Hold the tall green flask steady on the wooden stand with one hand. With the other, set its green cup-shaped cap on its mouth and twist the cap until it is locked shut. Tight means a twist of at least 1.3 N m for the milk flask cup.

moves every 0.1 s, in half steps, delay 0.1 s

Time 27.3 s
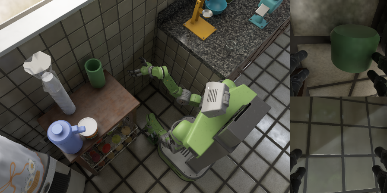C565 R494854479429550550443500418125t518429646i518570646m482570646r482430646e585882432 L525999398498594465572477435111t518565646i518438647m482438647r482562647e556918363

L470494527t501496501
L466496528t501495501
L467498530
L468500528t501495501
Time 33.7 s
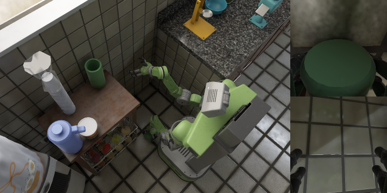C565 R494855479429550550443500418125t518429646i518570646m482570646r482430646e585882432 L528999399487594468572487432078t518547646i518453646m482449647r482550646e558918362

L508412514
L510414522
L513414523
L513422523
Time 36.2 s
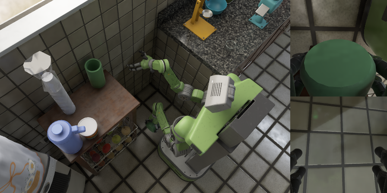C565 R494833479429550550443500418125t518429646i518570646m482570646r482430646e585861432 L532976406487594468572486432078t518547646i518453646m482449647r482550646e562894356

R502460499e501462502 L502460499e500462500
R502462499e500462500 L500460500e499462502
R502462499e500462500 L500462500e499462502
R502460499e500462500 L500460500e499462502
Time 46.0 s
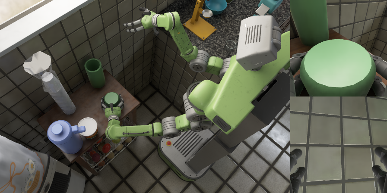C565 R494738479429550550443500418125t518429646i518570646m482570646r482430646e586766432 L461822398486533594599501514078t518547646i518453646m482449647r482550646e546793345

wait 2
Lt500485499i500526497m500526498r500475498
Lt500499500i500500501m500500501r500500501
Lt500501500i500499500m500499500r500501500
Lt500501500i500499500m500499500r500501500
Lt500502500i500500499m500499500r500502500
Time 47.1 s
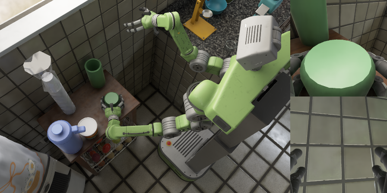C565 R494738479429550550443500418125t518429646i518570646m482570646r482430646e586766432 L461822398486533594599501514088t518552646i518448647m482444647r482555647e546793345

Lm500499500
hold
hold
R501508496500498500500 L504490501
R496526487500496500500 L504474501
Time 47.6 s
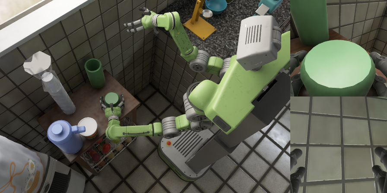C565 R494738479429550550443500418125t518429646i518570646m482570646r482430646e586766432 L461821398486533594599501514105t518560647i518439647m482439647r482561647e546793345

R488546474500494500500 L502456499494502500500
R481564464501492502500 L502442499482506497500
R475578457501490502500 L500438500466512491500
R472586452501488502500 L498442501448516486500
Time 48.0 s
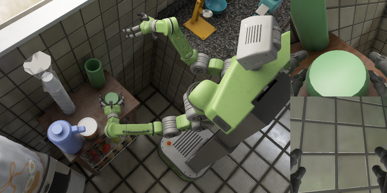C565 R490749474427550547446500416125t518429646i518570646m482570646r482430646e589774428 L461813398489540591599501511105t518560647i518439647m482439647r482561647e544789345

R472586452501488502500 L496450501434514486500
R473588449501486504500 L498458501428510487500
R475590449501486504500 L502462499426508490500
R478590450501486504500 L506466498425504492500
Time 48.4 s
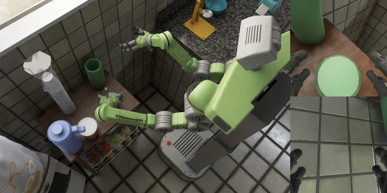C565 R484767463422548540454500411125t518429646i518570646m482570646r482430646e594783424 L460805397502577564600494504105t518560647i518439647m482439647r482561647e532776350

R478586450502486506500 L506472498425502499500
R478582452502488506500 L504478501428500504500e480438555
R482572459502488506500 L503484503440498507500
R488556466502490506500 L504488501454498507500
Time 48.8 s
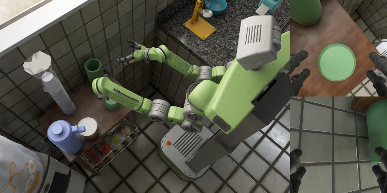C565 R478785453418546534462500407125t518429646i518570646m482570646r482430646e600789420 L461800395503598518600496506105t518560647i518439647m482439647r482561647e527763361

R496538478 L506494498471500506500
R499514490 L504494499487500504500
R501502498500498500500
hold
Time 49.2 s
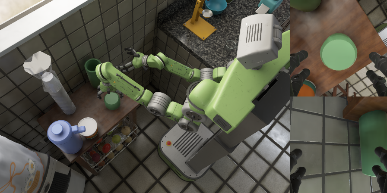C565 R477791449416544531465500406125t518429646i518570646m482570646r482430646e602791420 L461799395500600500600500507105t518560647i518439647m482439647r482561647e527762364

hold
hold
hold
L504520499t500496500i500503500m500502500r500497500e502506499
L504544499t500494500i500505500m500504500r500495500e507516496
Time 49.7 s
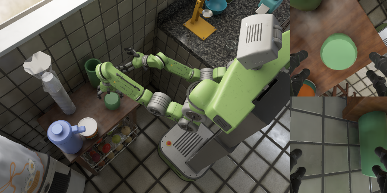C565 R477791449415544531466500406125t518429646i518570646m482570646r482430646e602791420 L461799395500600500600500507105t518560647i518439647m482439647r482561647e528762364

L503570497i500505500r500495500
L501580498i500505500m500504500r500495500
L502574499i500505500m500504500r500495500
L502558501i500505500m500504500r500495500
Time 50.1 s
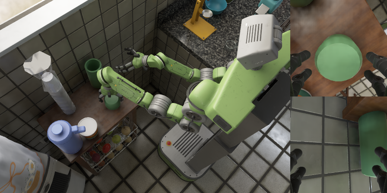C565 R477791449415544531466500406125t518429646i518570646m482570646r482430646e601791420 L461814395500600500600500507094t518555647i518445646m482443647r482555646e529770363

L504532501t500499500i500505500m500504500r500495500
L504510499t500498500i500505500m500504500r500495500
Lt500497500i500505500m500504500r500495500
Lt500496500i500501500m500504500r500499500
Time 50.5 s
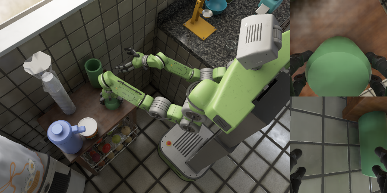C565 R477791449415544531466500406125t518429646i518570646m482570646r482430646e601791420 L461820395500600500600500507088t518553647i518449646m482448647r482551646e530772362

Lt500496500m500504500
Lt500496500m500499500
Lt500495500i500511500m500510500r500489500
Lt500482499i500531497m500529497r500470497
Lt500470496i500547490m500547490r500454490
Lt500467494i500549487m500549488r500450487
L502494501i500548488m500547489
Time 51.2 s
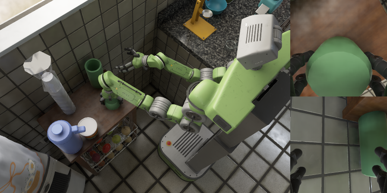C565 R477791449415544531466500406125t518429646i518570646m482570646r482430646e601791420 L461820395500600500600500507080t519549647i518453646m482452647r482549646e530772362

L502476501500496500500
L501454504500490500500
L496426507501482502500r500451488
L492408515501476502500
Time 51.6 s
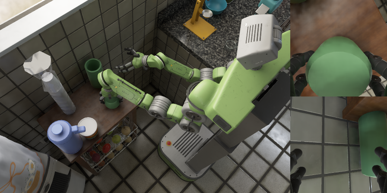C565 R477791449416544531466500406125t518429646i518570646m482570646r482430646e601791420 L461814395500600500599500511080t519548646i518452646m482452647r482549646e529770363

L486398525501472504500
L482400530503468503500
Re498502501 L479400535504468505500e469432523
Re498504501 L478400533504468505500e469434523
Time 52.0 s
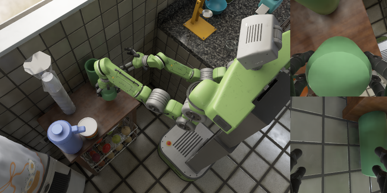C565 R477791449415544531466500406125t518429646i518570646m482570646r482430646e601791420 L456792401497600502594502534080t519548646i518452646m482451647r482549646e524753367

Re498504501 L483398530504468505500e473434522
R503496495e498502501 L487396527505466503500e474436520
R502498479500496500500e498502499 L488398524505466503500e473434522
R498500457500494500500e499504496 L483404530504464501500e468430526
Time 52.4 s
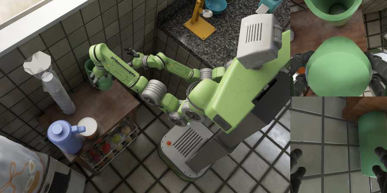C565 R477792448415544530467500406125t518429646i518570646m482570646r482430646e601792419 L452771407494600503583503556080t519548646i518452646m482451647r482549646e519739371

R486502429501492502500 L469430546501458496500
R472502408501492502500 L457462562498456492500
R456502402 L459486560495464491500e440458552
R447506409498502501500 L469500544496474495500e453482540
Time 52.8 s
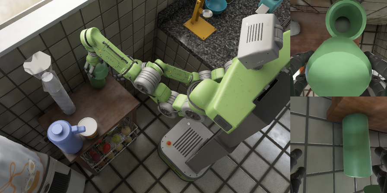C565 R471792431414543526471500404125t518429646i518570646m482570646r482430646e598791415 L445762418499600501564501577080t519548646i518452646m482451647r482549646e508725380

R450506435498508501500e467490480 L486504523499486498500e475498522
R461504459500510500500e459466479 Le490500509
R480502481
hold
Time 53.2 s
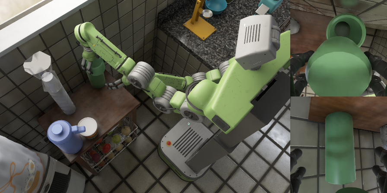C565 R462794421415544531466500406125t518429646i518570646m482570646r482430646e591788410 L442762421500600500559500580080t519548646i518452646m482451647r482549646e505724382

R504498501500500500500
hold
hold
L502498499
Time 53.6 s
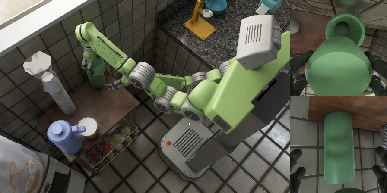C565 R462794421415544531466500406125t518429646i518570646m482570646r482430646e590786410 L443762421500600500560500580080t519548646i518452646m482451647r482549646e506725382

hold
R493500504t500506500i500495500m500495500r500505500 Lt499468495i501548488m501547489r501451488
R472506512 Li501548488m501547489r501451488
R444512522i500495500m500495500r500505500 Li501548488m501547489r501451488
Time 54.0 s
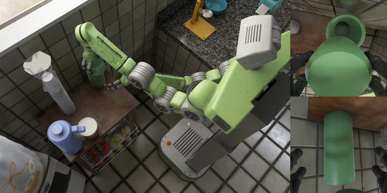C565 R461794422415544531466500406120t518432647i518568647m482568647r482432647e589786410 L443762421499600500560500580080t519548646i518452646m482451647r482549646e506725382

R418514532t500503500i500495500m500495500r500505500 Li501548488m501547489r501451488
R402514536i500495500m500495500r500505500 Li501548488m501547489r501451488
R400512537t500502500i500495500m500495500r500505500 Li501548488m501547489r501451488
R418506532t500502500i500495500m500495500r500505500 Li501548488m501547489r501451488
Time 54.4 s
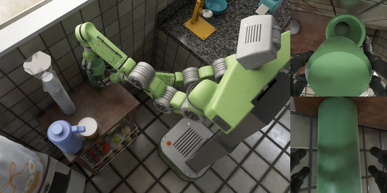C565 R440798429416544531466500406108t518437647i518561647m482561647r482439647e571773412 L442762421499600500560500580080t519548646i518452646m482451647r482549646e506725382

R442502523t500503500i500495500m500495500r500505500 Li501548488m502547489r501451488
R469498515t500503500i500495500m500495500r500505500 Li502548488m502547489r502451488
R490496507t500504500i500495500m500495500r500505500 Li502548488m502547489r502451488
Rt500504500i500495500m500495500r500505500 Li502548488m502547489r502451488
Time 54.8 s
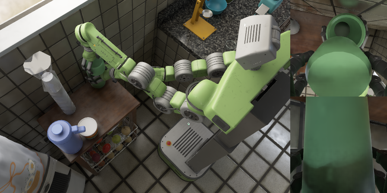C565 R431799432416544531466500406098t518441647i518555647m482555647r482445647e561762414 L442762421499600500560500580080t519548646i518452646m482451647r482549646e506725382

Rt500504500i500495500m500495500r500505500 Li502548488m502547489r502451488
Rt500504500i500495500m500495500r500505500 Li502548488m502547489r502451488
Rt500504500i500495500m500495500r500505500 Li502548488m502547489r502451488
Rt500504500i500495500m500495500r500505500 Li502548488m502547489r502451488
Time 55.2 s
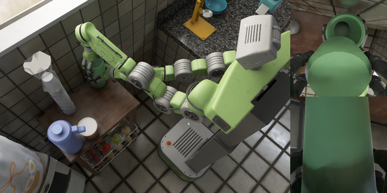C565 R431799432415544531466500406089t518446647i518550646m482550646r482450646e561762414 L442762421500600500560500580080t519548646i518452646m482451647r482549646e506725382

Rt500504500i500499500m500495500r500505500 Li502548488m502547489r502451488
Rt500499500m500495500r500499500 Li502548488m502547489r502451488
Rt500501500i500499500m500499500r500501500 Li502548488m502547489r502451488
Rt500514500i500480499m500483499r500518499 Li502548488m502547489r502451488
R504498501t500528498i500462494m500466494r500537493 Li502548488m502547489r502451488
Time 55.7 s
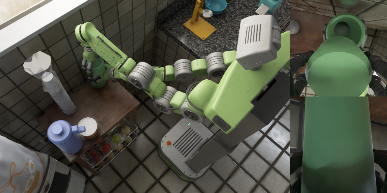C565 R431799432415544531466500406089t518446646i518550646m482546646r482453646e561762414 L443762421500600500560500580080t519548646i518452646m482451647r482549646e506725382

R509498493t500537494i500450487m500454486r500546486 L504502501i502548488m502547489r502451488
R517496479i500450487m500455487r500543488 L502508501i502548488m502547489r502451488
R524496466t500534495 L503512503i502548488m502547489r502451488
R526496461i500450487r500542488 L505514503i502548488m502547489r502451488
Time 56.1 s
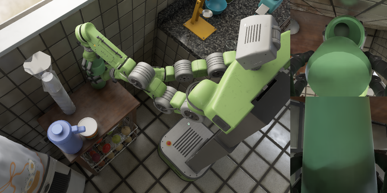C565 R433799430415543531466500406082t518450646i518549646m482543646r482459646e564765412 L442764421500600500559500580080t519548646i518452646m482451647r482549646e505726383

R520498469 L506510500i502548488m502547489r502451488
R512498484 Li502548488m502547489r502451488
L504498499i502548488m502547489r502451488
Li502548488m502547489r502451488
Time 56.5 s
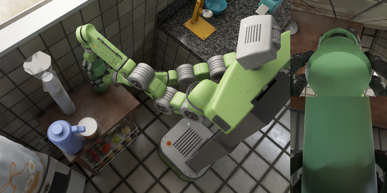C565 R435799425415543531466500406083t518450646i518549646m482543646r482459646e566768410 L442766421500600500560500580080t519548646i518452646m482451647r482549646e506727383

Li502548488m502547489r502451488
R502498501 Li502548488m503547489r502451488
L502498501i503548488m503547489r503451488
L495500505i503548488m503547489r503451488
L488502510i503548488m503547489r503451488
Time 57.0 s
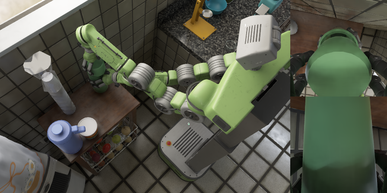C565 R435799425415544531466500406083t518450646i518549646m482543646r482459646e566768410 L442766422500600500560500580080t519548646i518452646m482451647r482549646e505727383

L490506509i503547488m503547489r503451488
L493510506i503547488m503547489r503451488
L499510502i503548488m503547489r503451488
L502510499i503548488m503547489r503451488
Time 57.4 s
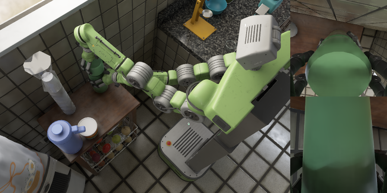C565 R435799425415544531466500406083t518450646i518549646m482543646r482459646e566768410 L440768423500600500560500580080t519548646i518452646m482451647r482548646e503728384

L506510498t498468495i503547488m503547489r503451488
L504508499500504500500i503547488m503547489r503451488
Re496492501 L504504501500522500500i503547488m503548489r503451488e493514504
L504504501500548500500i503547488m503548489r503451488
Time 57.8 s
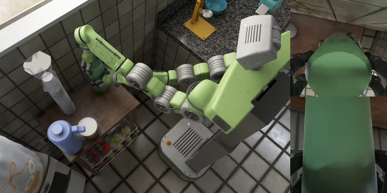C565 R435799425415543531466500406083t518450646i518549646m482543646r482459646e566768410 L440769423500600500561500579080t519549646i518452646m482451646r482548646e503730385

L504504501500582500500i503547488m503548489r503451488
L504504499500608500500i503547488m503548489r503451488e497508503
L504504499498622501500i503547488m503548489r503451488
L504504499498626501500i503547488m503548489r503451488e497504503
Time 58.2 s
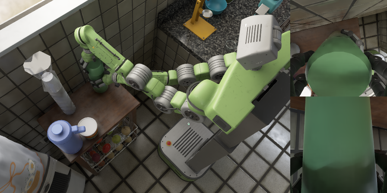C565 R435799425415543531466500406083t519450646i518549646m482543646r482459646e566767410 L440769423500600501591500541080t518549646i518452646m482451647r482548646e502732385

L504504501500626500500i503547488m503547489r503451488e496502501
Re499502502 L504504501500626500500i503547488m503548489r503451488e498500501
L504504499500626500500i503547488m503548489r503451488e498502501
L504504501500626500500i503547488m503548489r503451488
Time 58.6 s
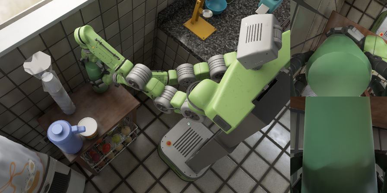C565 R435799425415543531466500406083t519450646i518549646m482543646r482459646e566767410 L440770423500600501590500456080t518549646i518452646m482451647r482549646e502732385

L504504501500624500500i503547488m503548489r503451488e496508501
L504504499501624502500i503547488m503547489r503451488e498504501
L504504499501626502500i503547488m503548489r503451488e498502501
L504504499500626500500i503547488m503548489r503451488e496504501
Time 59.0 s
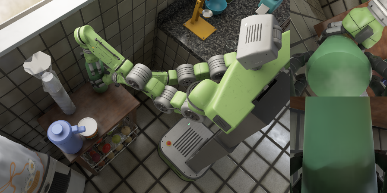C565 R435799425415543531466500406083t519450646i518549646m482543646r482459646e566767410 L440770423500600501513501401080t518549646i518452646m482451647r482548646e502732385

L504504499500624500500i503547488m503548489r503451488e494504502
L504504499500626500500i503547488m503548489r503451488e496506501
L504504499500626500500i503547488m503548489r503451488e496504501
L504504499500626500500i503547488m503548489r503451488e496504501
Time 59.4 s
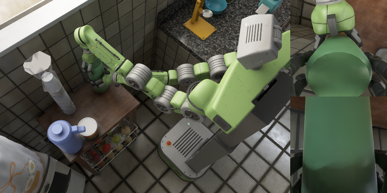C565 R435799425415543531466500406083t519450646i518549646m482543646r482459646e566767410 L440770423500600500441500419080t518549646i518452646m482451647r482548646e502732385

L502504499500626500500i503547488m503548489r503451488e496506501
L504504499500626500500i503547488m503548489r503451488e496504501
L504504499500624500500i503548488m503548489r503452488e496504501
L502504501500622500500i503547488m503548489r503451488e496504501
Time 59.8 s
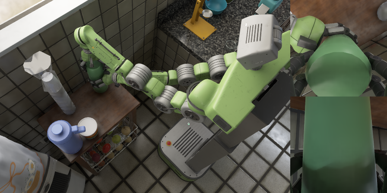C565 R435799425415543531466500406083t519450646i518549646m482543646r482459646e566767410 L440770423500600500400500504080t518548646i518452646m482451647r482548646e502732385

L504504501500608500500i503548488m503548489r503451488e496504501
L504504499500590500500i503548488m503548489r503452488e496502501
Ri500451487 L503504497500570500500i503548487m503548488r503451487
L503504497500556500500i503548488m503547489r503451488
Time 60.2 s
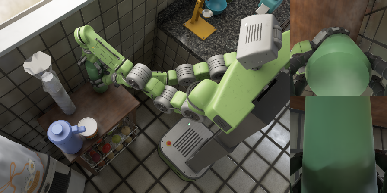C565 R435799425417543535462500408081t519451646i518548647m482542646r482459646e565766409 L440770423500600500423500564080t519548646i518452646m482451647r482548646e502731385

L503504497500542500500i503548488m503547489r503451488
L503504497501534502500i503548488m503547489r503451488
L501504498501526502500i503548487m503547489r503451488
Li503548487m503547489r503451488
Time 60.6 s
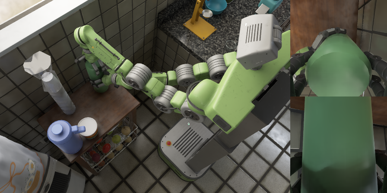C565 R436799426418543538458501409080t519452645i518547647m482541646r482459646e564765408 L440770423500600500434500575080t519548647i518452646m482451646r482548646e502732385

Li503548487m503548489r503452487
Li503549487m503548489r503452487
Rt499524498i500463493m500467492r500532493 L501504498501520502500t499476497i503538493m503537494r503463493
Rt500508500i500487499m500488499r500511499 L501504498501514502500t499492500i501513500m501513500r501487500
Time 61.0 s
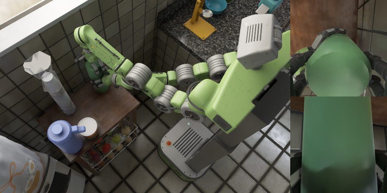C565 R436799425419544538458500409080t519451645i518547647m482541646r482459646e564765408 L440770423501600499434501576080t519548647i518452646m482451646r482548646e502731385

R499500498t500499500i500501500m500501500r500500501 L501502498501508502500t500501500i500499500m500499500r500501500
Ri500501500m500501500r500499500 L501502498501502502500t499501500i500499500m500499500
Rt500499500i500502500m500502500r500499500 L504500499501498502500t499502500i500499500m500499500r500501500
Rt500499500i500502500m500501500r500499500 L506498498501496502500t500502500i500499500m500499500r500501500
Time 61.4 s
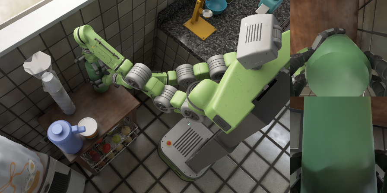C565 R436798425417543534463501407086t519448645i518550647m482545646r482456646e566767410 L439770423501600499432501573084t520550647i518449646m482449646r482551646e502731385

R504500499t500496500i500505500m500506500r500494500 L506494498501494502500t500506500i500495500m500495500r500505500
Rt499490501i500512500m500515500r500484500 L504474499t499512499i500490500m500488500r500511500
R506498498t499484501i500515500m500523499r500477499 L504448499t499514500i500487500m500486500r500515500
R515496496t499484501i500517499m500528497r500472497 L504422499t499509500m500491500r500510500
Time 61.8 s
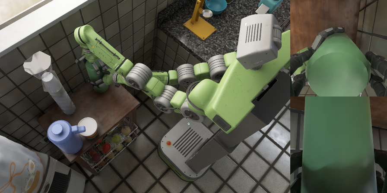C565 R436799425416544531466500406100t519441645i518557647m482554647r482446647e566768410 L439767423500600499429500571099t519558646i518443646m482442647r482558646e502727385

R529494492t500491501i500512499m500519498r500478497 L504410501
R548492484t500495501i500506500m500506500r500493500 L506414498i500498500
R560490479m500497502r500503502 L508430498
R575488472t500500501 L506460498
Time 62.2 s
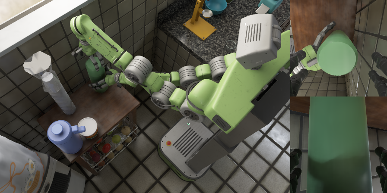C565 R442798423415544531466500406126t518428647i518572646m482576645r482423645e574775409 L440751423500600499430500571113t518565647i518435646m482435647r482565646e502712385

R585484470t500501500
R589482468
R584480472m500499500r500501500
R568480476 L504498499
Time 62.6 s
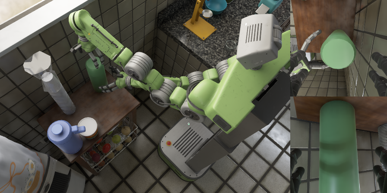C565 R459795416415544530466500406126t518428647i518571647m482572647r482428646e589785408 L440747423500600499430501571113t518565647i518435646m482435647r482565646e502710385

R549486482
R526492490
hold
R502498501
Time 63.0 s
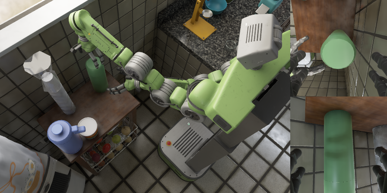C565 R467793413415544531466500406126t518428647i518571647m482571647r482428646e593787407 L440747423500600499430500571113t518565647i518435646m482435647r482565646e502710385

hold
hold
hold
L508498500
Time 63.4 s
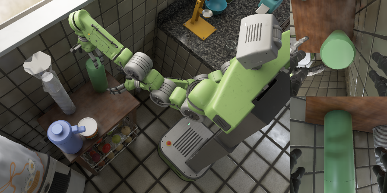C565 R467793414415544531466500406126t518428647i518571647m482571647r482428646e593787407 L439747423500600499430500571113t518565647i518435646m482435647r482565646e502710385

hold
hold
L504498499
hold
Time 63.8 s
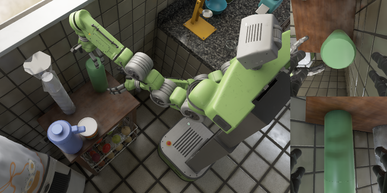C565 R467793413415544531466500406126t518428647i518571647m482571647r482428646e593787407 L440747423500600499430500571113t518565647i518435646m482435647r482565646e502711385

hold
hold
hold
hold
